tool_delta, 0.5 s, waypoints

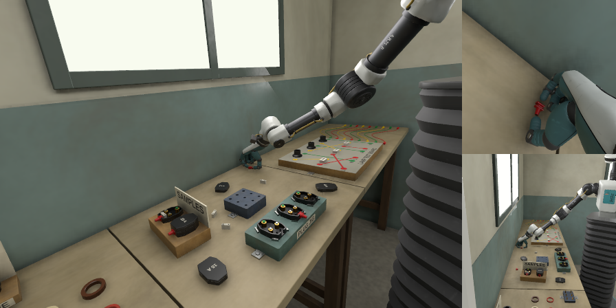R 59 375 945, 0 100 0, -75 0 66, 18, tips 17 24 106, 17 70 108, 6 43 74, -10 40 66, -22 39 59. Base. Camera 375, -3 30 95, 100 9 0

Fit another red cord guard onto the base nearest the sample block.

R500500499500500500492t500505500i500495500m500500500r500500500l501499500 B500500500
